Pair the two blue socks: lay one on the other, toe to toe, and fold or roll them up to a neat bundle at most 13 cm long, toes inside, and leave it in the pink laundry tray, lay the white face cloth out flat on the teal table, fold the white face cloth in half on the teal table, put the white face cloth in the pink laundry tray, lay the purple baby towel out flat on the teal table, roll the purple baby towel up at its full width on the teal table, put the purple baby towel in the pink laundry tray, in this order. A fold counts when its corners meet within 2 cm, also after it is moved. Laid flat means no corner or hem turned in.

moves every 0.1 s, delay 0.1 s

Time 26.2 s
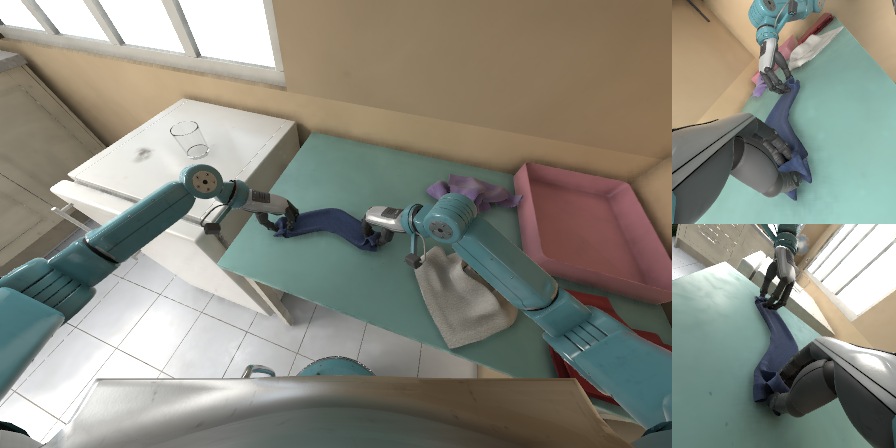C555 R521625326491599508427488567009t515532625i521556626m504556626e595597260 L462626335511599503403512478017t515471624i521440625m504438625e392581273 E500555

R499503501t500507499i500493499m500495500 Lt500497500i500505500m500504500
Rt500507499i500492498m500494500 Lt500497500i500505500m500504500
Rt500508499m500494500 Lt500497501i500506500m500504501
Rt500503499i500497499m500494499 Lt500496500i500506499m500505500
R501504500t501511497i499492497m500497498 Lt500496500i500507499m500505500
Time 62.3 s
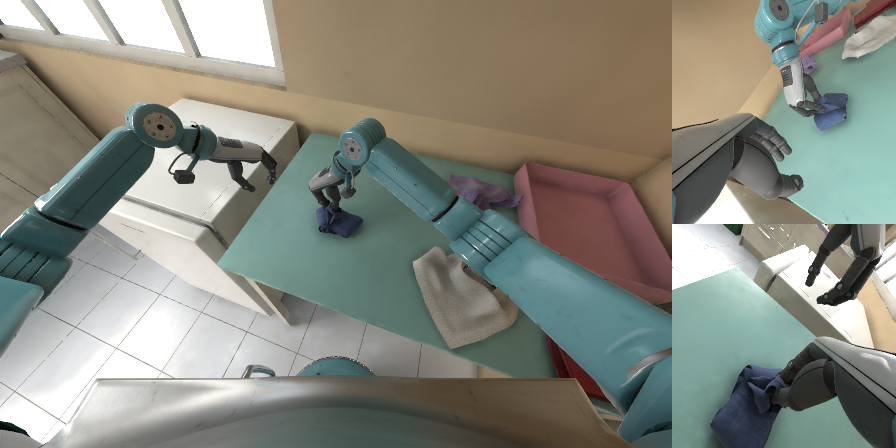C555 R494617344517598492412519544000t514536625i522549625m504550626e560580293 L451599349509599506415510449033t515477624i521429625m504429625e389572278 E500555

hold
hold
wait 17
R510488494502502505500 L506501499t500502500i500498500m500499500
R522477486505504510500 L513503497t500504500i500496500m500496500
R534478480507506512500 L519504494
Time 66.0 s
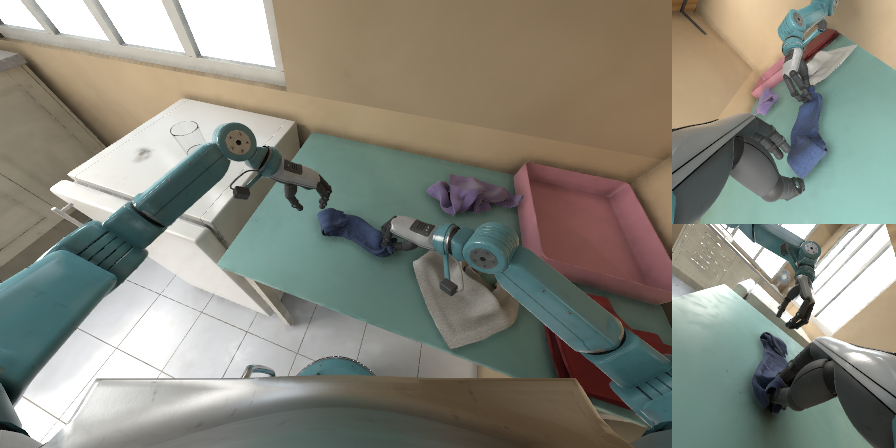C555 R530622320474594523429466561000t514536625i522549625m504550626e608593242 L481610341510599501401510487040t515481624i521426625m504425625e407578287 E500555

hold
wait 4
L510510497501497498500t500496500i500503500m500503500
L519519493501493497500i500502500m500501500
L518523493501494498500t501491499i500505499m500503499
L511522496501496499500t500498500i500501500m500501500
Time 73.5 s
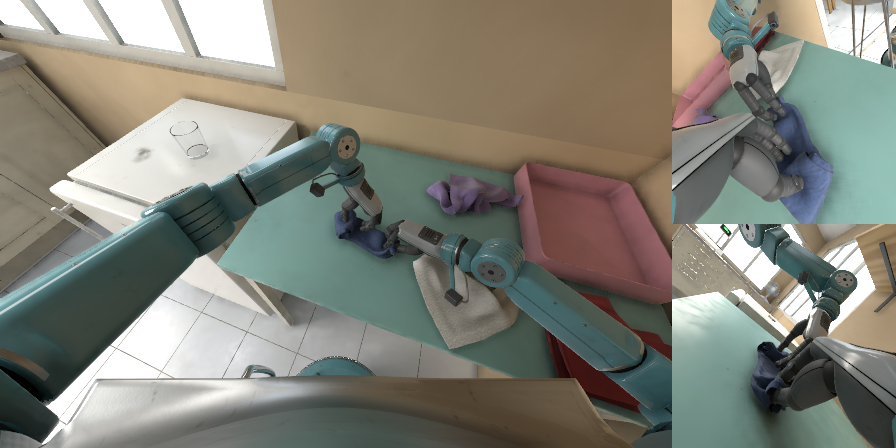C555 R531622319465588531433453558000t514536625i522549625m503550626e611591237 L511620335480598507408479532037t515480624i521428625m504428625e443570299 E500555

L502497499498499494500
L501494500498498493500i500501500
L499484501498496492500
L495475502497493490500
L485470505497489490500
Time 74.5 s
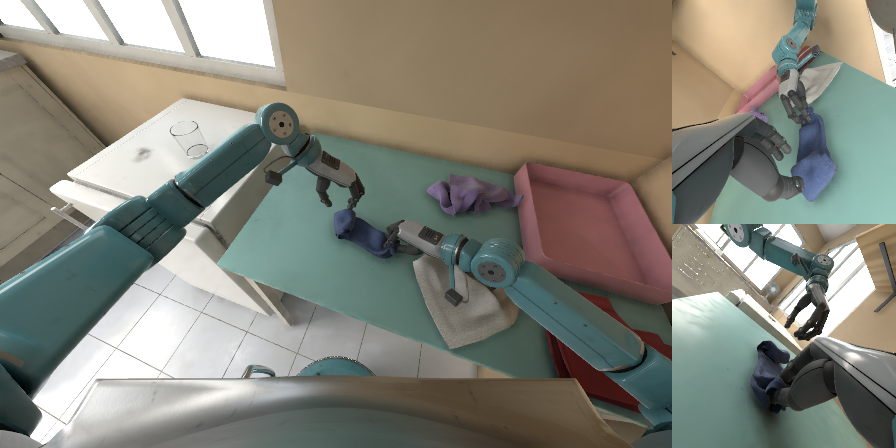C555 R531622319465588531433453558000t514536625i522549625m503550626e611591237 L495603338508600500400508501036t515479624i521428625m504428625e416575293 E500555

L456494509500483497500e461499483
L456495508500482499500
L456495508500482500500
L456497508500482500500
L456496509500482500500
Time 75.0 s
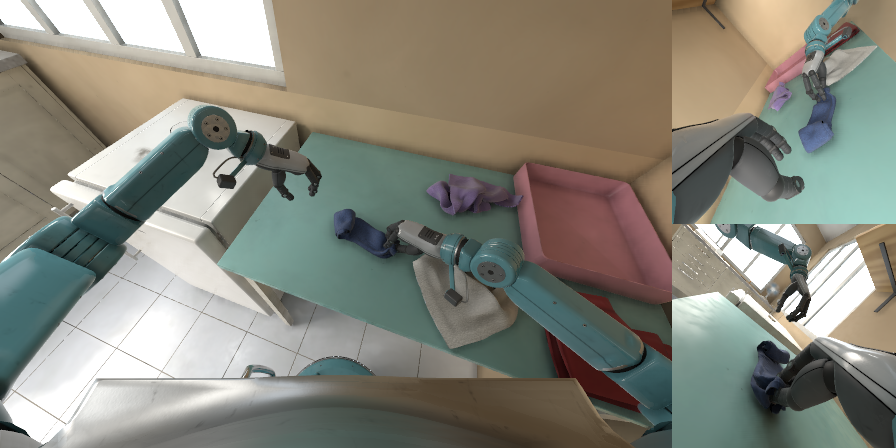C555 R531622319465588531433453558000t514536625i522549625m503550626e611591237 L472600343511599504406511469036t515479624i521428625m504428625e397574284 E500555

L459497507499484501500
L475498504500490501500
L491499502
L500500501500500500500
hold
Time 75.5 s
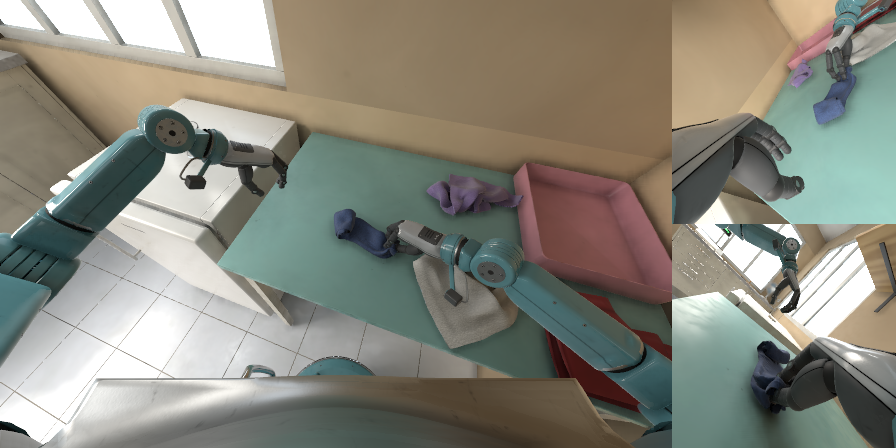C555 R531622319465588531433453558000t514536625i522549625m503550626e611591237 L458599346509599506413511451036t515479624i521428625m504428625e390573279 E500555

R499498500499499499500
R493489503495497495500
R488479508492496490500 L500500500
R484475512490495487500
R482477513490494486500
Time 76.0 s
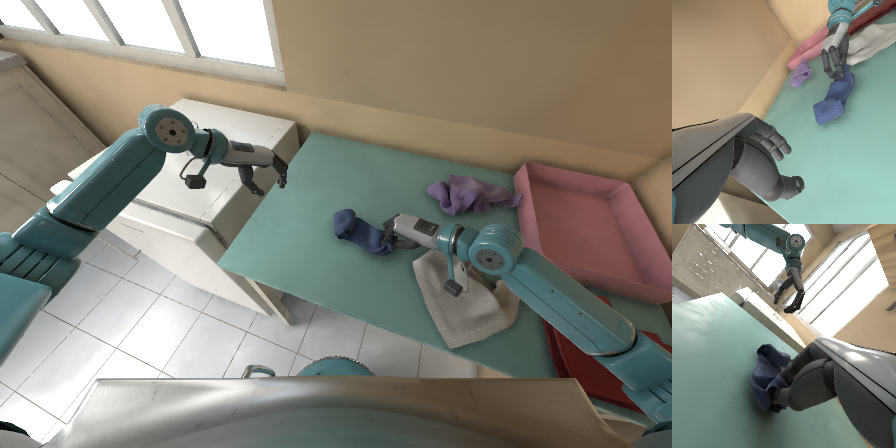C555 R528617321472594522427465558000t514536625i522549625m503550626e607592249 L458599346509599505413511451036t515479624i521428625m504428625e390573279 E500555

R479480513490493485500
R477482514490493485500
R475485515491493486500t503525491
R475490515491493486500
R474495515492492486500i497485493
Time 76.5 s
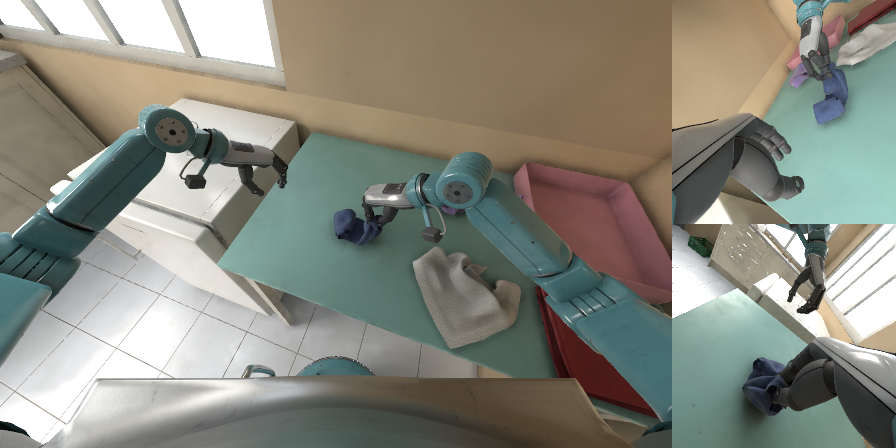C555 R517608328497600502414496552000t514536625i522549625m503549626e590586278 L458599346509599505413511451036t515479624i521428625m504428625e390573279 E500555

R473499516492492486500
R473506515493492485500
R474512514494492485500
R477517512495492487500
R482519509496493489500
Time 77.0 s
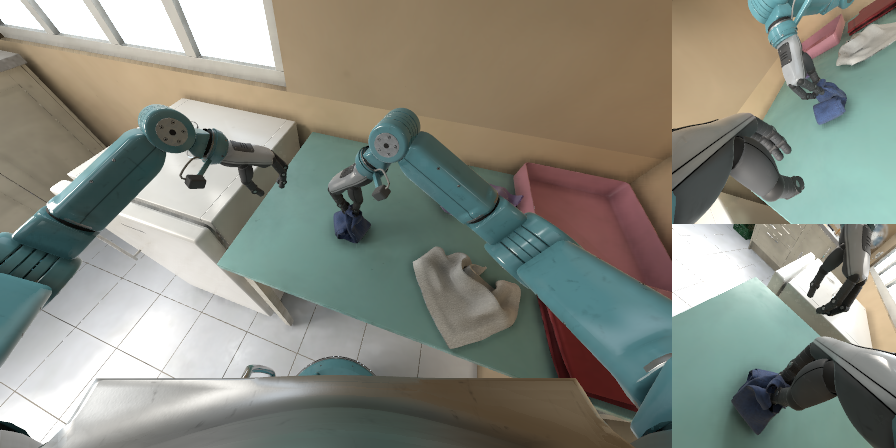C555 R504610335525596490411527537000t513537625i520550626m503550626e567577294 L458599346509599505413511451036t515479624i521428625m504428625e390573279 E500555

R490513505498496493500
hold
hold
hold
hold
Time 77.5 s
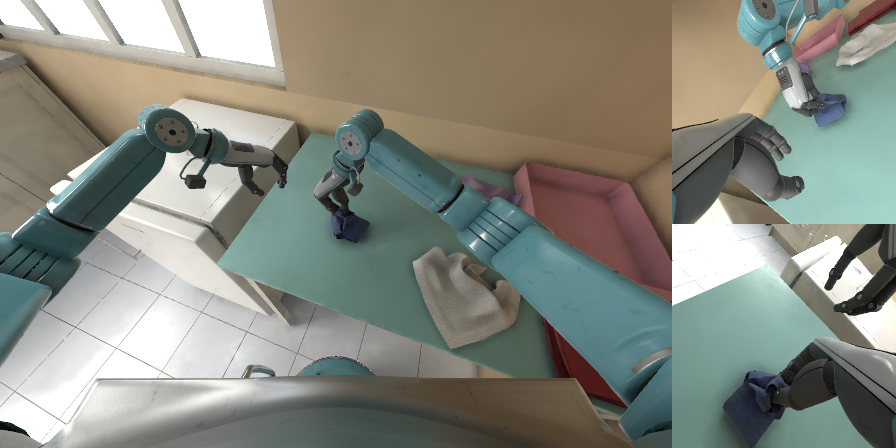C555 R500614337534593488412536531000t513536625i520550626m503550626e561575296 L458599346509599505413511451036t515479624i521428625m504428625e390573279 E500555

hold
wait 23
R495502501500499502500
R492504502501499505500t503517494i500491497m502498498
R493503502502499506500t502500498i501510501m501511500
R497501501502499505500t501487499i501519500m501519500
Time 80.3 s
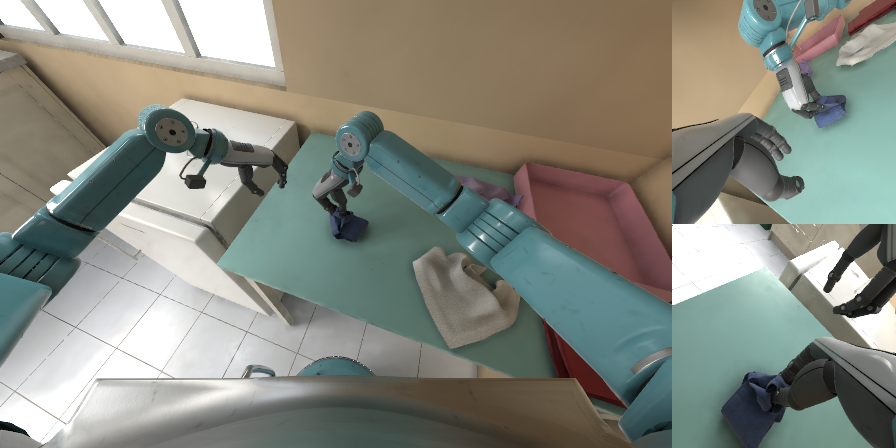C555 R498616338529595490410531531000t514537625i521551626m503551626e562577295 L458599346509599505413511451036t515479624i521428625m504428625e390573279 E500555

R498500500502499505500t501483499i500521499
R498500500502500505500t501484500i500517499m501515500
R498500501501500505500t500493500i500508500m500507500
R498500501501499505500t500498500i500502500
R497500500502499505500
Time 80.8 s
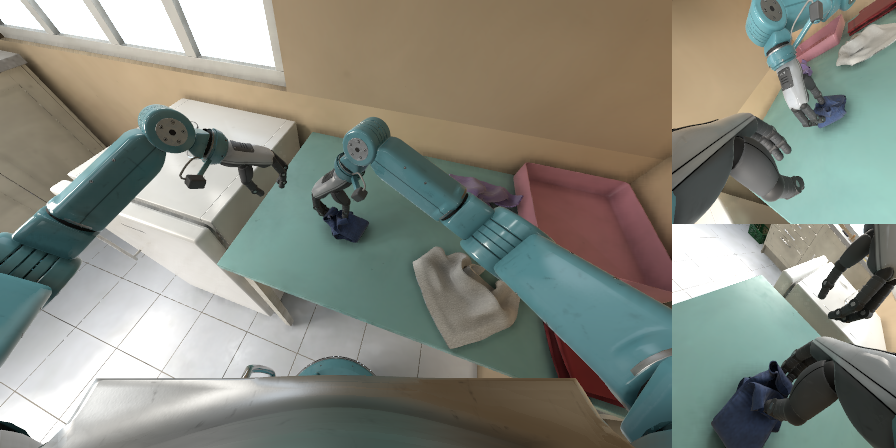C555 R497616338520598493407521531037t515521624i521573625m504572626e564579293 L458599346509599505413511451036t515479624i521428625m504428625e390573279 E500555

R497500500502500505500
R496500501501500505500
R493500502501500504500
R488499504502500504500
R485498505502500505500t500498500i500502500m500503499
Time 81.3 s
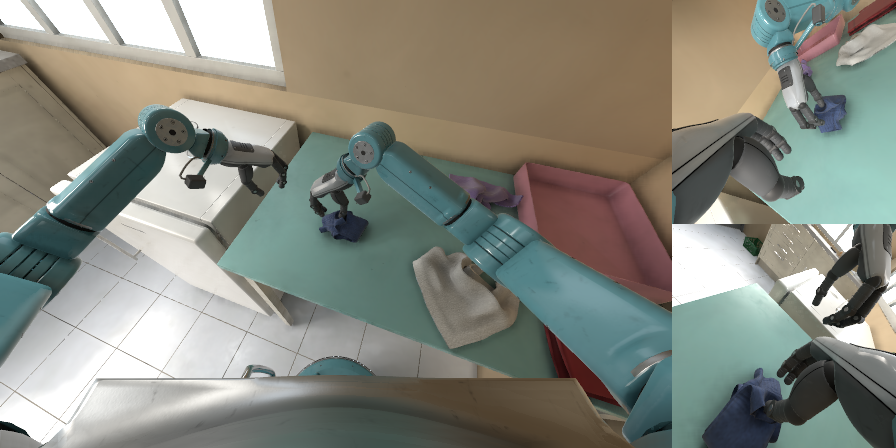C555 R493616339512599496406513531037t515521624i521573625m504572626e564581292 L458599346509599505413511451036t515479624i521428625m504428625e390573279 E500555

R487490504502500505500t500492500i500508500m500508499
R493482502501500505500t500487500i500513500m500513500
R508478497501499505500t500483500i500517500m500517500
R525479491501499504500t500482500i500518500m500518500
R538484486501499503500t500484500i500515500m500518500
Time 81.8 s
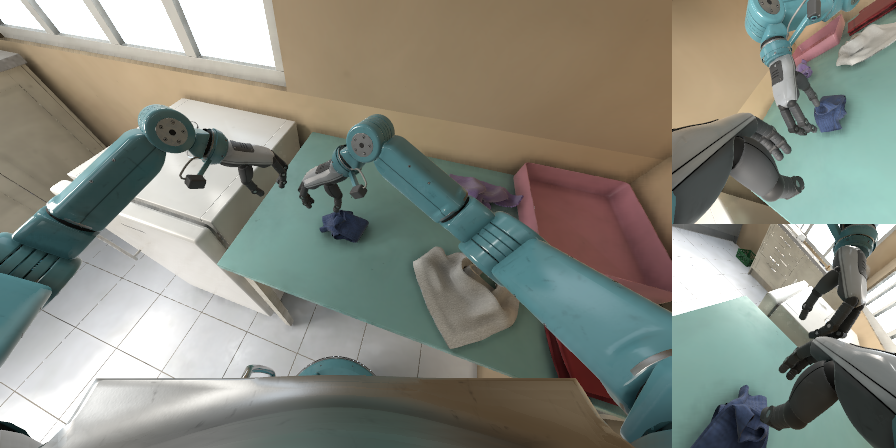C555 R492608340503600499405503530066t515507624i521588626m504588625e568581291 L458599346510599505413511451036t515479624i521428625m504428625e390573279 E500555

R541490485501499503500t500485499i500514499m500516500
R527496491t500490499
R510499497t500494499i500505499
hold
hold
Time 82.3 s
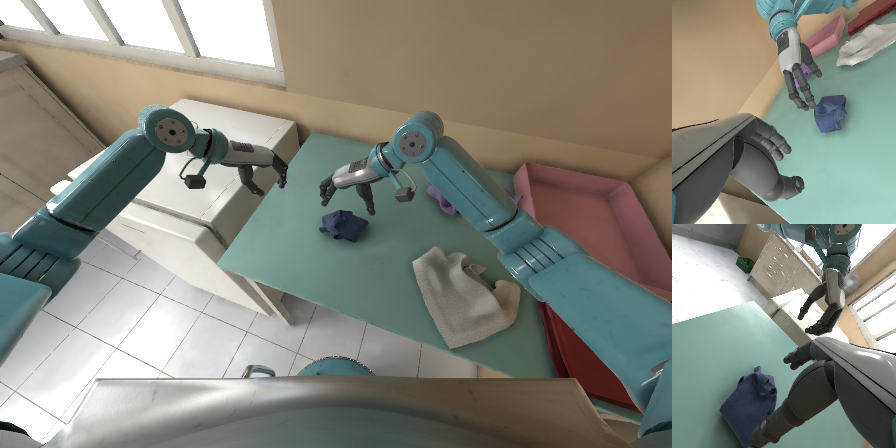C555 R505604335499600500404499529096t515488623i522605624m504606625e579582287 L458599346509599505413511451036t515479624i521428625m504428625e390573279 E500555

R500522500t500502501i500499501m500498500
R500541499500499501500
R500541499
R500529500500500500500
R499523500
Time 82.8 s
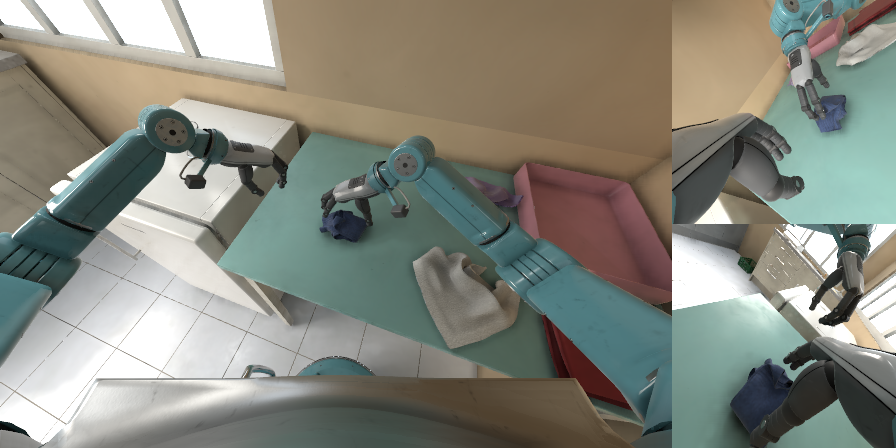C555 R505619335499600500404499528096t515490624i522604625m504605625e579588282 L458599346509599505413511451036t515479624i521428625m504428625e390573279 E500555

R500520500
R500512500
R500504500
hold
hold
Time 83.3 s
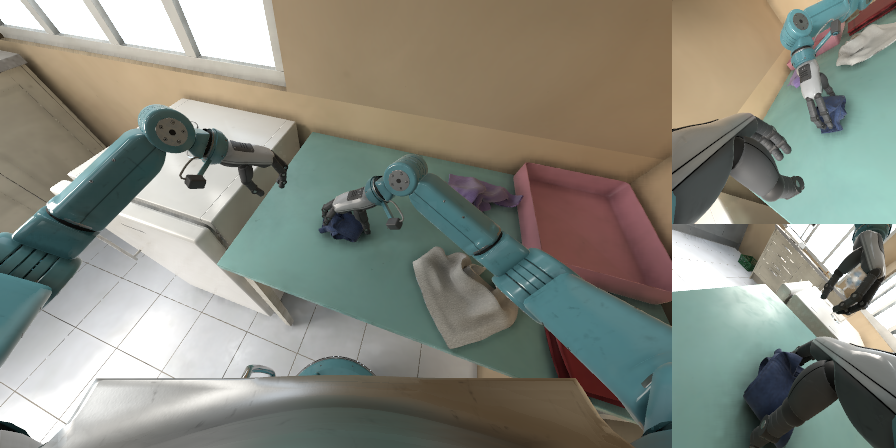C555 R505625335499600500404499529096t515490624i522604625m504605625e579590281 L458599346509599505413511451036t515479624i521428625m504428625e390573279 E500555

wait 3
R500501500t500505501i500494501m500497500
Rt500507501i500492501m500495500
hold
Rt500504500i500495500m500495500
Rt500504500i500495500m500495500
R500501500m500495500
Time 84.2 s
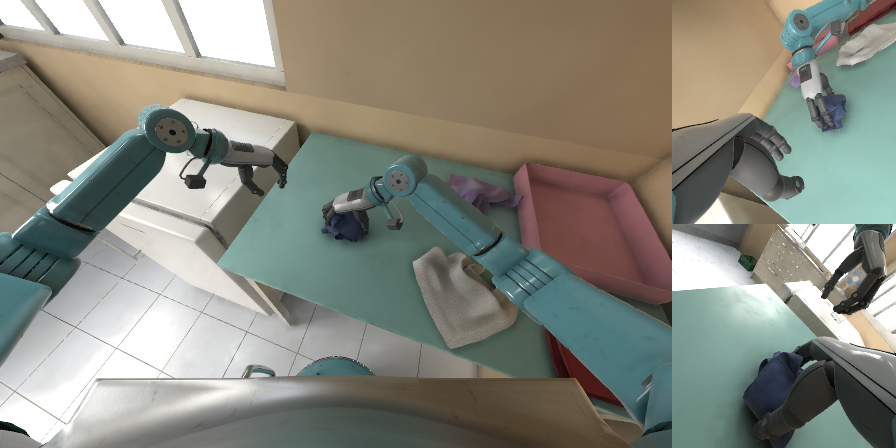C555 R505625335499600500404499529084t515497625i521595626m504599625e579590281 L458599346509599505413511451036t515479624i521428625m504428625e390573279 E500555

Rt500504500i500495500m500495500
R500502500t500504500i500495500m500495500
Ri500495500m500495500
Rt500503500i500495500m500495500
R500502500t500503500i500495500m500495500
